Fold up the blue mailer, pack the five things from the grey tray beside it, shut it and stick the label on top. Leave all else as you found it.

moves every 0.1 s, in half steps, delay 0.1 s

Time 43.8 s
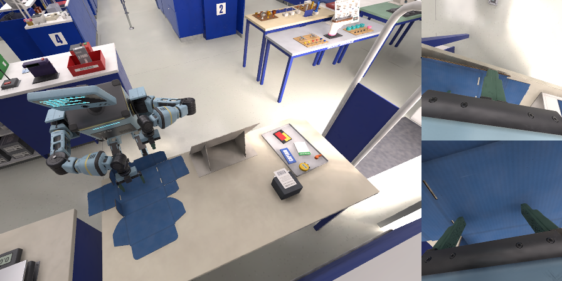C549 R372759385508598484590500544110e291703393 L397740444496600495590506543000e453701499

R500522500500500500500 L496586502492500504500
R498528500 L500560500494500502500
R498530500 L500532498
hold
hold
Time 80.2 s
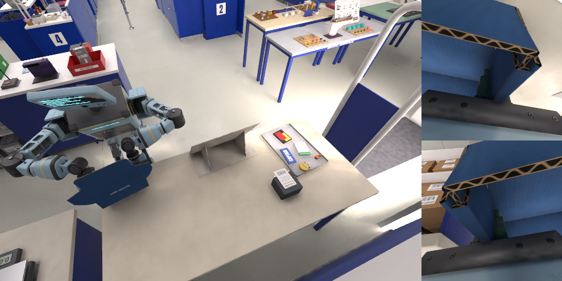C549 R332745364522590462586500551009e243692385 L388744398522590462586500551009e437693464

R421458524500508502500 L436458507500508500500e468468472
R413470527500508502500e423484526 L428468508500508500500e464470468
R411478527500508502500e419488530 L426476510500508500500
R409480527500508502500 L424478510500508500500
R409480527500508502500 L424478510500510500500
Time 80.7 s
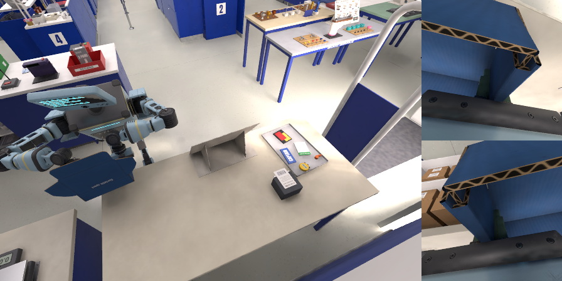C549 R312734370520590460590500544009e224687391 L370733399520590460590500544009e428686456

R409480527500508502500 L424480510500510502500
R411480527500508502500 L426480510500508502500
R415480526500508502500 L430480510500508500500
R421484524500506502500 L436482509500508500500
R437488519500504502500 L450486507500506500500
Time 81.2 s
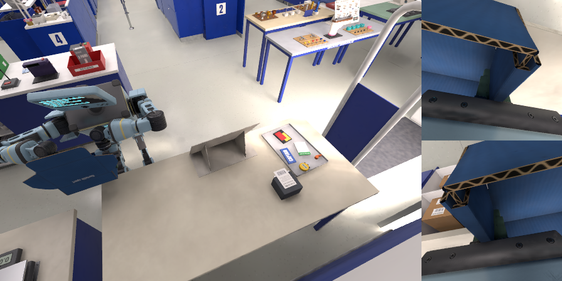C549 R289728377516590459593500537009e204689402 L350728401516590459593500537009e414681446

R455490512500504502500 L466490504500504502500
R476494507 L486494503
hold
hold
R496500498 L504498500500500500500
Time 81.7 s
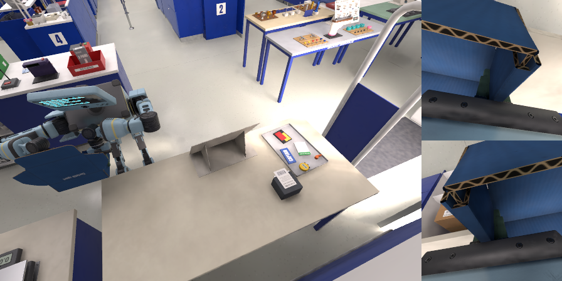C549 R280726380515590458594500533009e196691408 L341726402514590458594500533009e407679443

hold
hold
B500501500
B500502500
B500503500
B500504500
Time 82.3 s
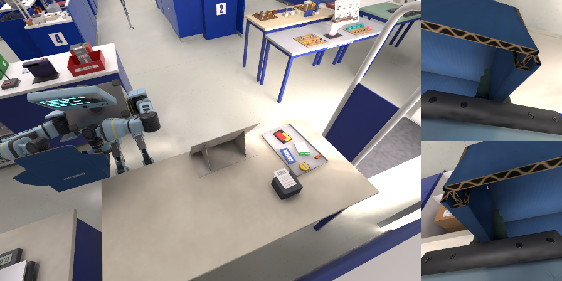C549 R280726380515590458594500533009e196691409 L341726402515590458594500533009e407679443

B499505500
B499507500
B499508500
B500509500
B500510500
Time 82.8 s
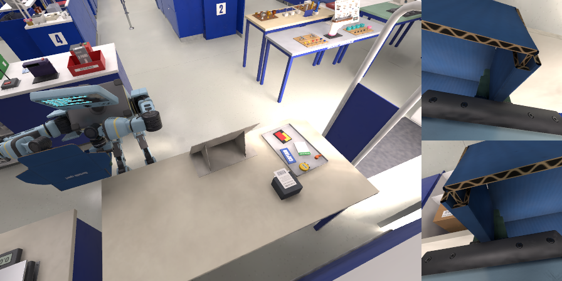C549 R283726382515590458594500533009e199691410 L344726404515590458594500533009e410679445

B499512500
B499513500
B499514500
B499515500
B499516500
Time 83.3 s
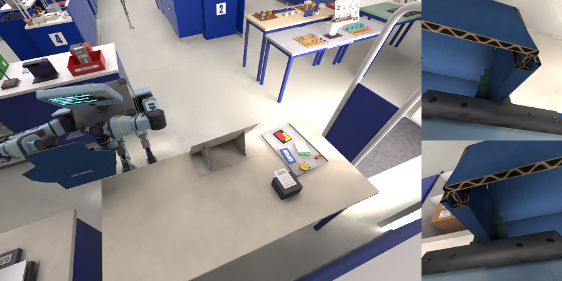C549 R289726385515590458594500533009e205691413 L350726407515590458594500533009e416679447

B499517500
B498519500
B498520500
B499521500
B499521500
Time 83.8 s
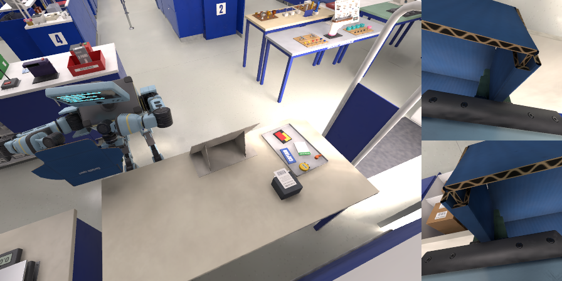C549 R297726389515590458594500533009e214691417 L359726411515590458594500533009e425679452

B498522500
B498524500
B498525500
B498526500
B498527500
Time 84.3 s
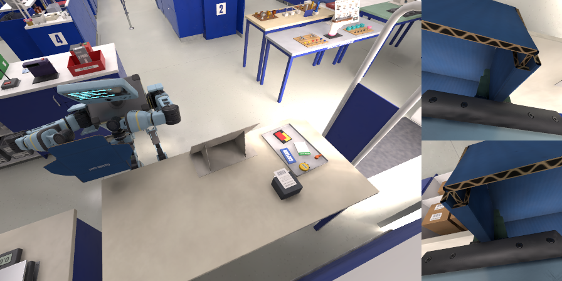C549 R309726394515590458594500533009e225691423 L370726417515590458594500533009e436679457

B498528500
B498528500
B498529500
B498530500
B498532500
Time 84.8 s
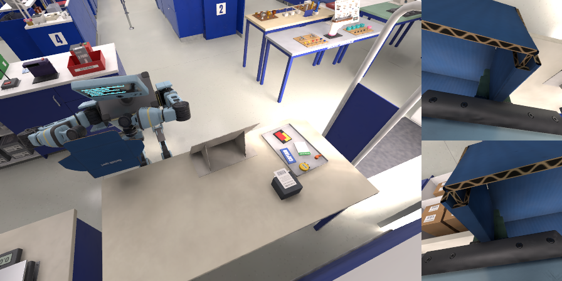C549 R322726401515590458594500533009e239691429 L384726423515590458594500533009e450679464

B498532501
B498533501
B498533500
B497534499
B497535500
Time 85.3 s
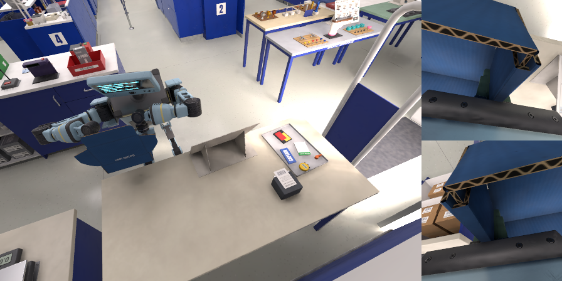C549 R339726408515590458594500534009e255691437 L400726431515590458594500533009e466679471

B497536500
B498536500
B498537500
B497537500
B497538500
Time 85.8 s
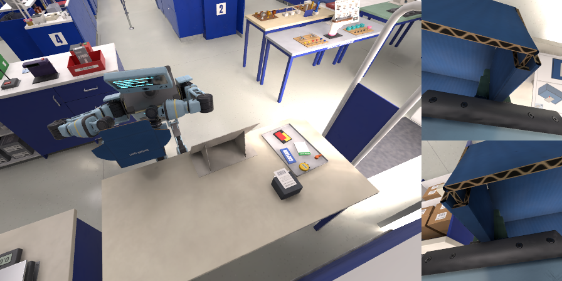C549 R356726417515590458594500533009e273691445 L418726439515590458594500533009e484679480

B497539500
B497539500
B497539500
B498539501
B497540501
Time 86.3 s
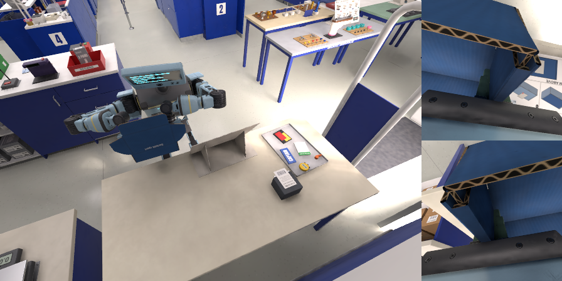C549 R375726426515590458594500533009e292691455 L437726449515590458594500533009e503679489

B497540500
B497541500
B497541500
B497541500
B497541500
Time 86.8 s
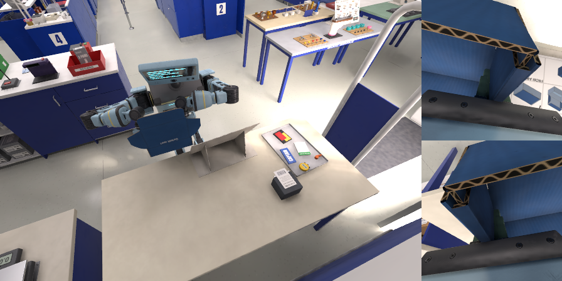C549 R395726436515590458594500534009e312691464 L457726458515590458594500533009e523679499

B497541500
B497541500
B497542500
B497542500
B497541500
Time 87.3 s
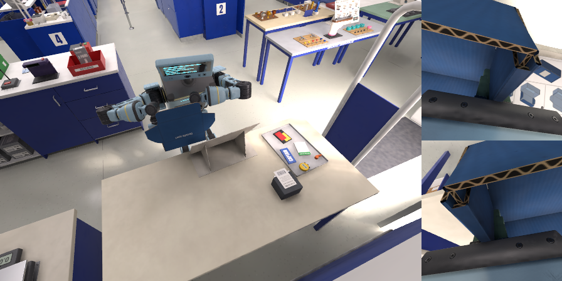C549 R416726446515590458594500534009e332691474 L477726468515590458594500533009e543679509

B497541500
B498541500
B498541500
B497541500
B497541500
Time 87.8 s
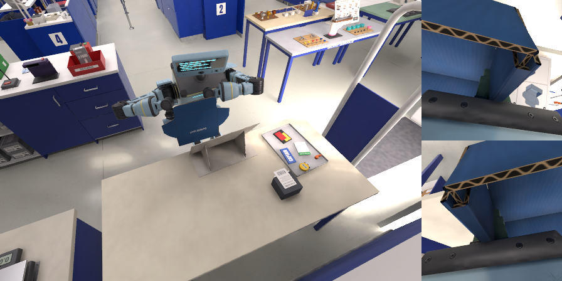C549 R436726455515590458594500534009e353691484 L498726478515590458594500533009e564679519

B497541500
B497541500
B497540500
B497539500
B497539500
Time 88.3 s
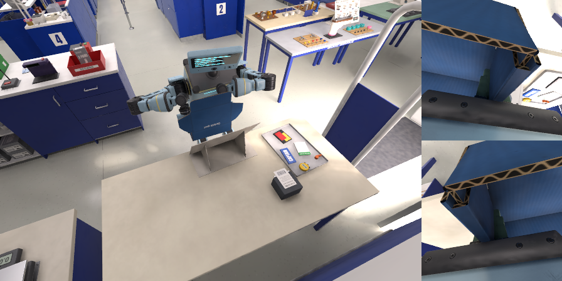C549 R456726465515590458594500534009e373691493 L518726488515590458594500533009e584679528

B497539500
B497539501
B497538501
B498537500
B498537500
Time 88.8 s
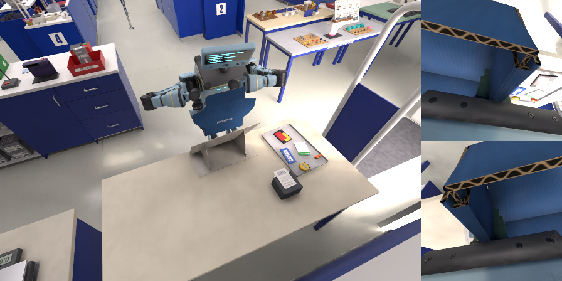C549 R476726475515590458594500534009e392691503 L537726497515590458594500534009e603679538

B497536500
B497536500
B498535500
B498534500
B498533500
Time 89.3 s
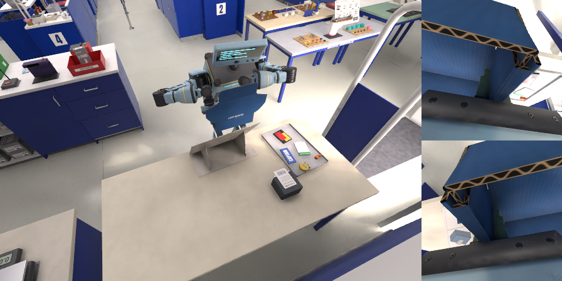C549 R493726483515590458594500534009e410691511 L555725506515590458594500534009e621679546

B497533500
B497532500
B498532500
B498531500
B498529500
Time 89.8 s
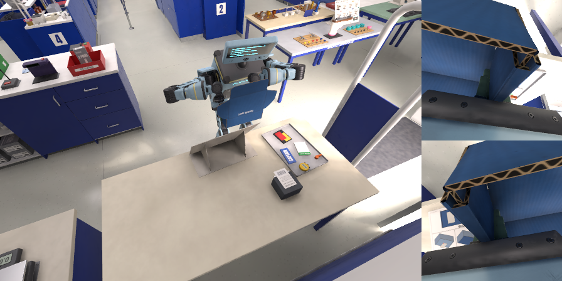C549 R509726491515590458594500534009e426691519 L571726513515590458594500534009e637679554

B498528500
B498528500
B498527500
B498526500
B498525500
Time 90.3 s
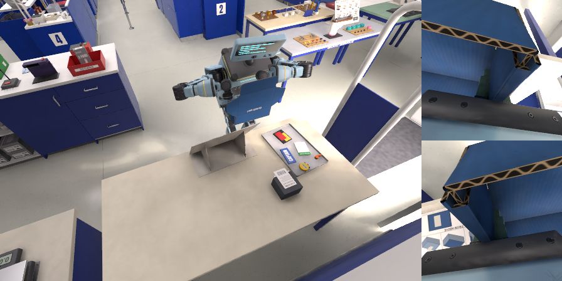C549 R524726498515590458594500534009e440691526 L585726520515590458594500534009e651679561

B498524500
B499523500
B499522500
B499521500
B498519500
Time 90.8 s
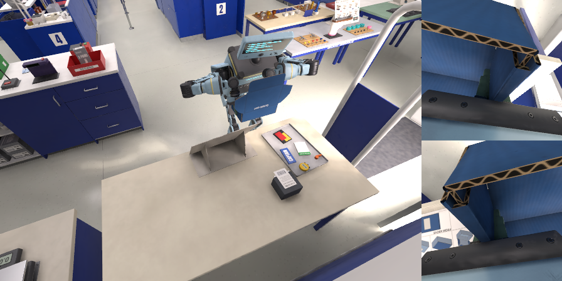C549 R535726503515590458594500534009e452691531 L597726526515590458594500534009e663679567

B498518500
B499517500
B499517500
B499516500
B499514500
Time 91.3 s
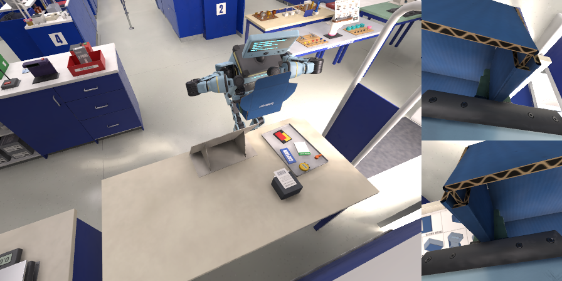C549 R544726508515590458594500534009e460691536 L605726530515590458594500534009e672679571

B499512500
B499511500
B499511500
B499510500
B500508500
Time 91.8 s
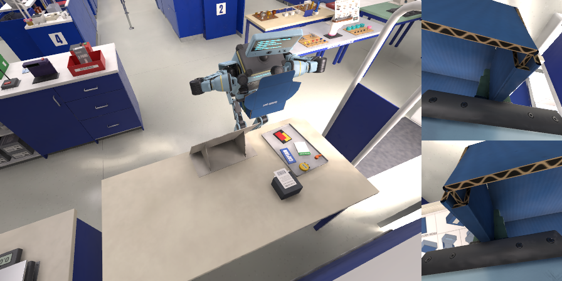C549 R550726511515590458594500534009e467691539 L612726533515590458594500534009e678679574

B500506500
B500505500
B499505500
hold
B500502500
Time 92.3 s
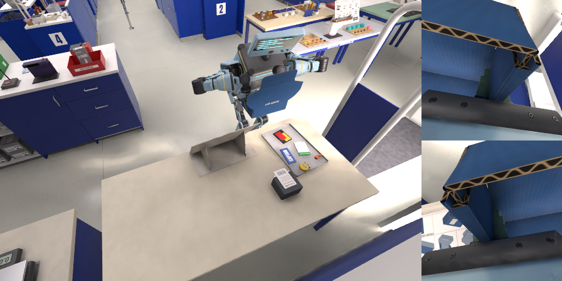C549 R553726512515590458594500534009e470691540 L615726535515590458594500534009e681679576

B501501502
B503503508
B508506520
B514510534
B519515547
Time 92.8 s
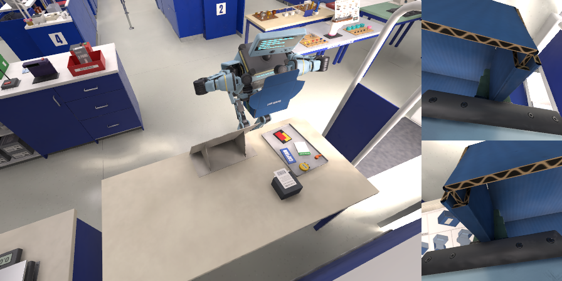C549 R559726511517589458593500536009e475691537 L619725535516589458593500536009e685679578

B522519557
B525521565
B527522570
B529524573
B529524574
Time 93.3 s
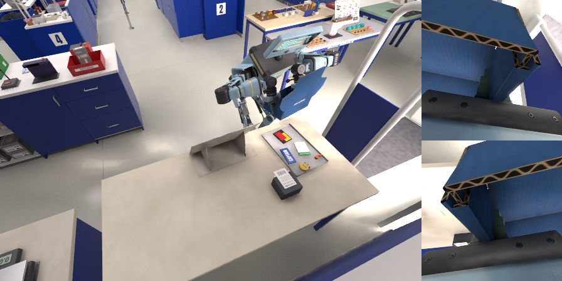C549 R603726503525590463583500556009e515691509 L656726540525590463583500556009e711679596

B528523572
B526522568
B523519560
B519516550
B515512539
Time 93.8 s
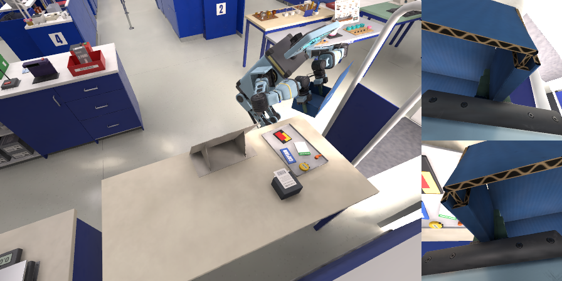C549 R656726506533590471566500575009e569691489 L698726556533590471566500575009e735679624

B510508527
B505504513
R494500496
hold
hold
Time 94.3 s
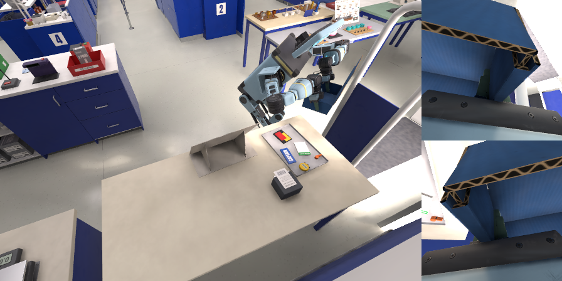C549 R672726510536590474559500581009e587691486 L710726563536590474559500581009e742679634

hold
hold
hold
hold
R496508492500504500500 L501508486500504500500
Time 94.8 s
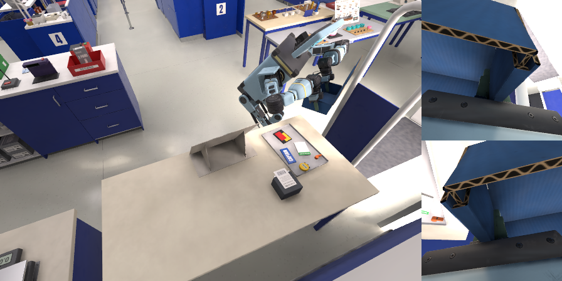C549 R672726510536590474559500581009e587691486 L710726563536590474559500581009e742679634

R491518480500506502500 L504516470500508500500
R484530469500512502500 L505530450500512502500
R480542459500516502500 L509542433500516500500
R479552451500518500500 L510552421500518500500
R479556449500520500500 L512556415500520500500
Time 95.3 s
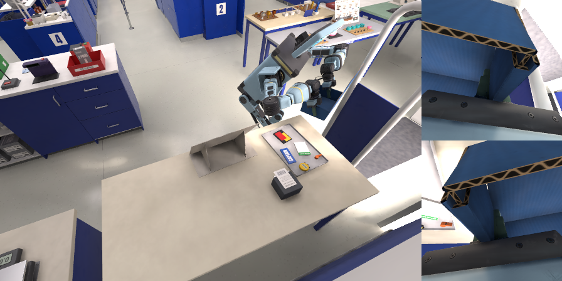C549 R668734502532590471567500574009e582695487 L712733551532590471568500574009e741684629

R480558453498520500500 L510558415500520500500
R480560459498520500500 L508560421498520498500
R486564469500514498500 L505564440498514498500
R495564478500508500500 L502564462498508500500
R499552490500502500500 L499552482
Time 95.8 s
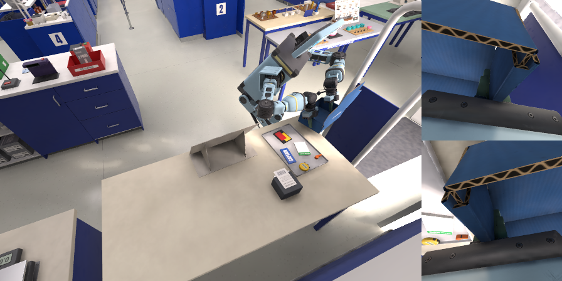C549 R663751491527590466579500561009e575702488 L715750531527590466579500561009e735696619

R502536498 L498536494
R502520502 L498520500
R502510504 L498508500
hold
L498504500
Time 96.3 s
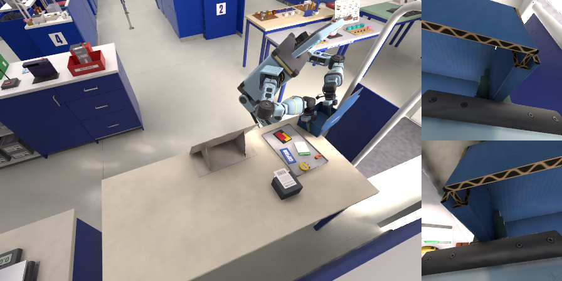C549 R663758490526590466579500561009e575704488 L715757530526591466579500561009e734701617

hold
hold
R502502502 L498500498
R502500502498500498521 L498496498
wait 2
L498498500
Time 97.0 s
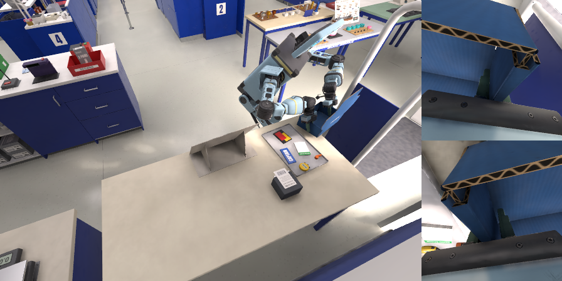C549 R663758490526590466580500561030e575704488 L715757530526590466580500561009e734701617

R500498502500500498504
R496480506502500500500
R493454510504500504500
R485426515506500508500e496476502 Le500496500
R475408515510502507500e494474504
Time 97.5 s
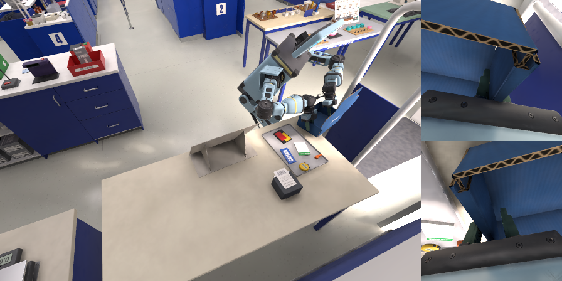C549 R662753491525591467579500561034e574703488 L715757530526590465580500561009e735701617

R456406508516514507500e483478511
R440414499520528507500
R425424488524538507500
R413436482524540505540
R405452481518528497540
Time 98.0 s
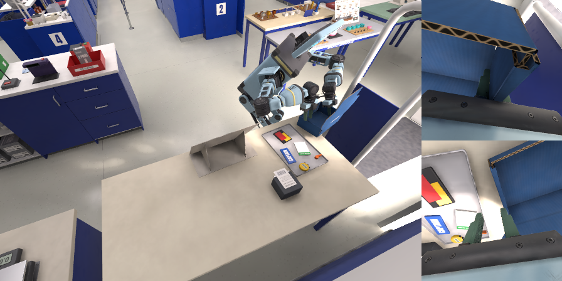C549 R649730492515597479589496546034e568699491 L715757530526590465579500561009e735700617

R401464481507514490540
R397476481501504486540e403540565 L500500500e500498500
R397484483497498484537e400536581 Le500500500
R399486485497494482500e403526593
R407486487497494484500e415514597 Le500500500
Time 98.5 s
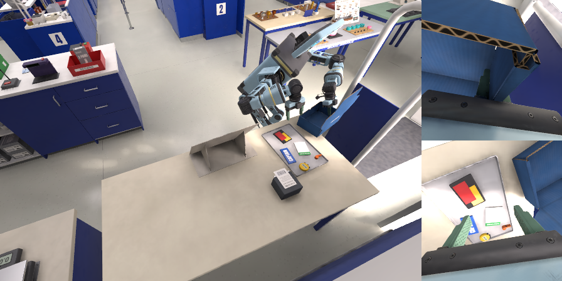C549 R622721487523596484593484534091e545707506 L715757530526590465580500561009e735700617

R427490488497496488500e438506581
R449494491498498492500e461508556
R474496495
R492498498500500498500
hold
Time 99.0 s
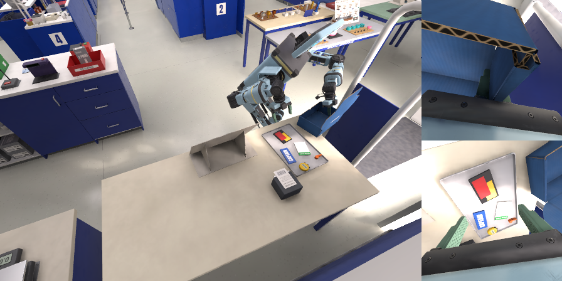C549 R605718484534593483589475538100e530710523 L715757530526590465579500561009e735700617

hold
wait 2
R498500500 L498498500
R496498500
L498498500
hold
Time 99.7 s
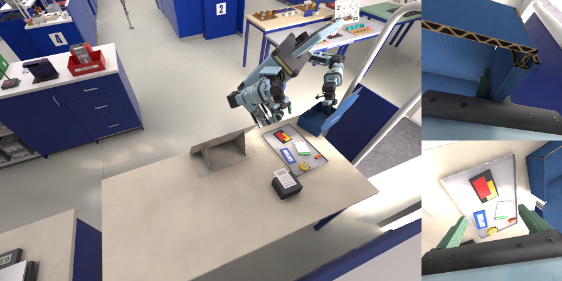C549 R604718484534593483589474538100e530710524 L715757530527590465579500561009e734700617

hold
R506520498502496508497
R512544495505492516507
R520570493509490524500
R524586493512488529500
R526590491514486531500e535480450
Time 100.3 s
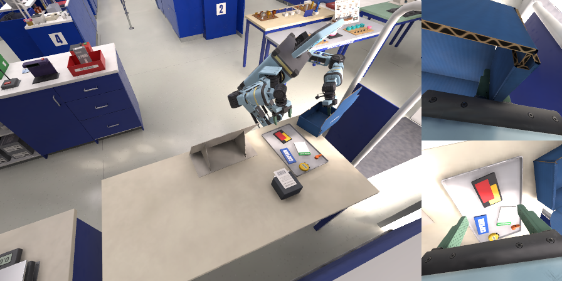C549 R607727483525596488589482541097e532708521 L715757530527590465579500561009e734700617

R524586491512486529500e541486448
R520568491509488524500e536492456
R512546495507492518500e526496469
R506522498
R502506500
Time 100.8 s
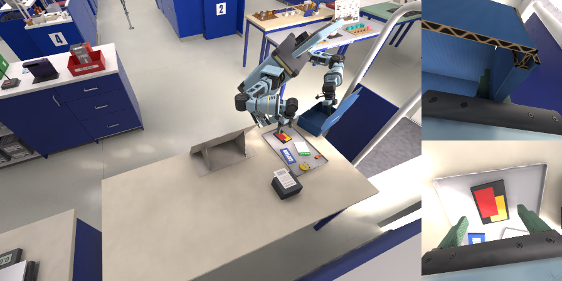C549 R612747481501600500586500550097e541704509 L715757530527590465579500561009e734700617

hold
hold
R500516500
R498532500
R498544500
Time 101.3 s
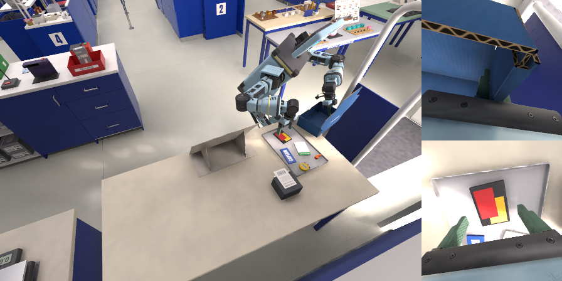C549 R613749481500600500586500550097e542704509 L715757530527590465579500561009e734700617

R498548502
R500542500
R500532500
R500518500
hold
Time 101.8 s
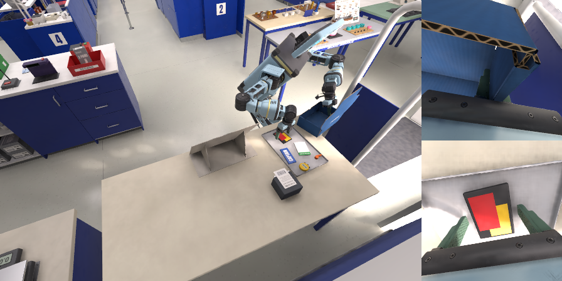C549 R612760481500600500586500550097e541703509 L715757530527590465579500561009e734700617

hold
R500498500500500500495
hold
R500500500500500500495
hold
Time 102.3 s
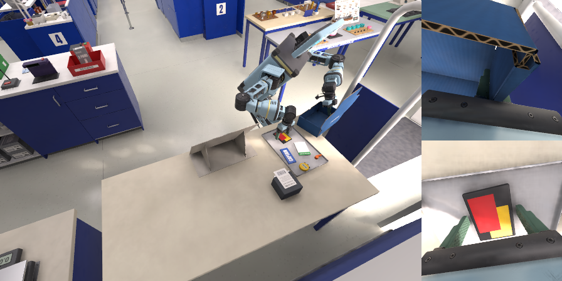C549 R612761481500600500586500550092e541703510 L715757530527590465579500561009e734700617

R500500500500500500495
hold
R500500500500500500495
hold
R500500500500500500495
